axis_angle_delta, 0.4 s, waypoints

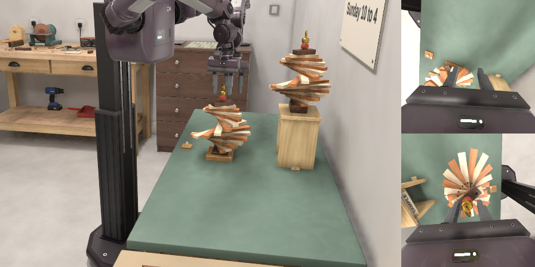R 427 -92 257, 0 0 -100, -98 -18 0, 41. L 408 97 213, 10 -14 -99, 83 56 0, 44. Base. Camera 925 -1475 627, -36 87 -34, 92 39 2

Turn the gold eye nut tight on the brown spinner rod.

right position: 0.1 -0.1 1.0; rotation: 0.04 -0.24 -0.97 0.2
left position: 0.0 0.0 0.0; rotation: 0.98 -0.18 -0.06 0.1
base: 0.0 0.0 0.0
